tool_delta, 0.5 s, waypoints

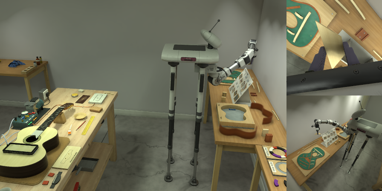R 1156 949 2837, -2 100 4, 68 4 -73, 42. Base. Camera 1256, 0 43 90, 100 1 0

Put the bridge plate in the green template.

R514434533500502525490
